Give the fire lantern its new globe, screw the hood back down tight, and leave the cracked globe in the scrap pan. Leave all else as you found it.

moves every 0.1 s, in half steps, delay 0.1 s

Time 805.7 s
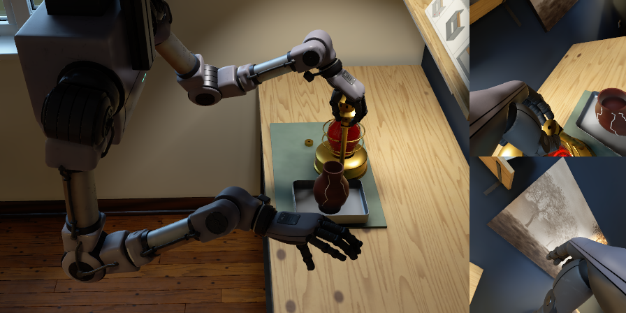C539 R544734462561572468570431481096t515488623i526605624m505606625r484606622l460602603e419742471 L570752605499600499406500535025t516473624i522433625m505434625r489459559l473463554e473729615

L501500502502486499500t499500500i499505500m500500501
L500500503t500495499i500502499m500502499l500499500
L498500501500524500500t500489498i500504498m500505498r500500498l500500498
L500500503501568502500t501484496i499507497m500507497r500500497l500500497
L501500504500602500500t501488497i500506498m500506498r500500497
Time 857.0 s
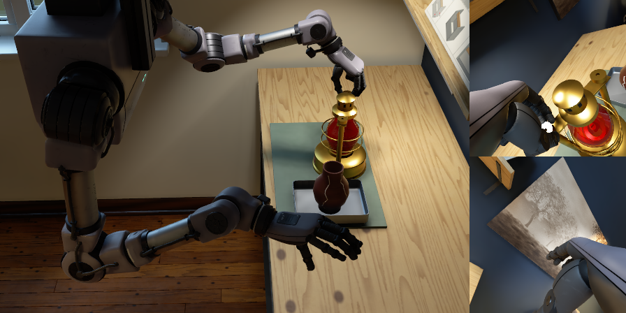C539 R544734462562572468570431481096t515488623i526605624m505606625r484606622l460602603e419742471 L574752638500600500410500543015t517468624i522441624m505435626r489460558l473462554e475715636

Lt501500500m500501500r500501502l500501501
Lt500501500i500500499m500499500
Li500499500
Lt499501500m500499500
Lt499501500i500498500
Lt499505500i500495500m500495499l500500501
Lt498508500i501492501r500500503l500500503
Li501493501r500500505l500500504
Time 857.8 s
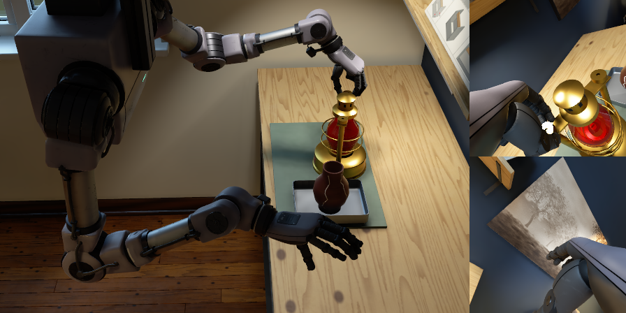C539 R544734462562572468570431481096t515488623i526605624m505606625r484606622l460602603e419742471 L575752638500600500410500543022t517472624i522438624m505432626r489460559l473463554e475715636

Lt499503500i500495501m500499500r500500505
L500490500t499501500i500496500m500499500l500500502
L498468501i500497500
L490454500508502497500t500503500i500496500m500497500r500500501l500500501
L476452495518506491500t500506500i501493500m500494500
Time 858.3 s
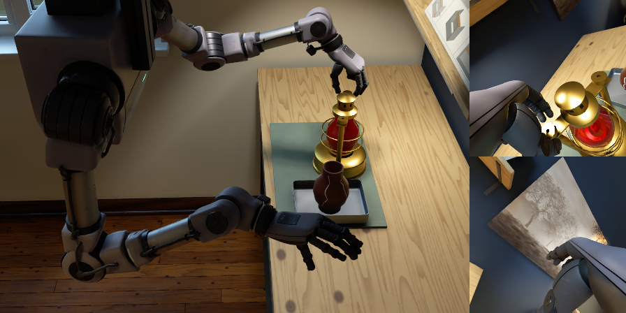C539 R544734462562572468570431481096t515488623i526605624m505606625r484606622l460602603e419742471 L575749638500600499410500543035t515478624i523428625m505428625r489460565l473463559e475714637

L463464490526508485500t500507500i501493500m500494500
L457476489530508483500
L457482489530508483500
L456482488530510483500
L456484491530510483500
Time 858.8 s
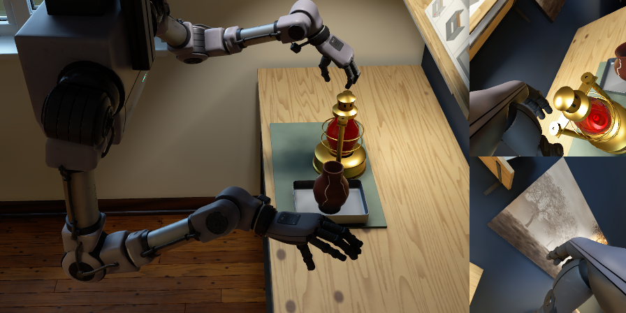C539 R544734462562572468570431481096t515488623i526605624m505606625r484606622l460602603e419742471 L566740637513597522413501549049t515485624i523421625m505421625r489460566l473463559e462713645

L456484491530510483500
L456484491530510483500
L458484491530508483500
L468488494522506486500
L484494495511504494500
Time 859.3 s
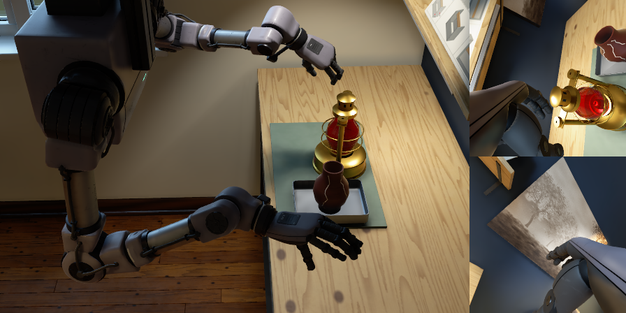C539 R544734462562572468570431481096t515488623i526605624m505606625r484606622l460602603e419742471 L556735636530584545417500556050t515486624i523421625m505421625r489460566l473463559e446708653

hold
L502502499500500500500
L498502501
L498502501
hold
